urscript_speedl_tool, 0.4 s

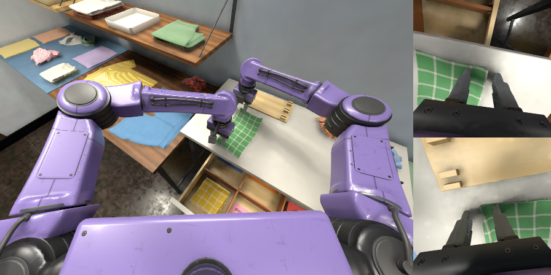R 168 515 488, 0 100 0, 84 0 -55, 40. L 53 515 310, 0 100 0, -84 0 55, 40. Base. Camera 649, 0 85 53, 100 0 0

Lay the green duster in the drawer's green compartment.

speedl(in_tool([0.002, -0.013, -0.069, 0.00, 0.00, 0.00]), a=5) # right
rq_move(147) # right
speedl(in_tool([0.000, 0.013, -0.069, 0.00, 0.00, 0.00]), a=5) # left
rq_move(145) # left
set_base([0.000, 0.000, 0.000])
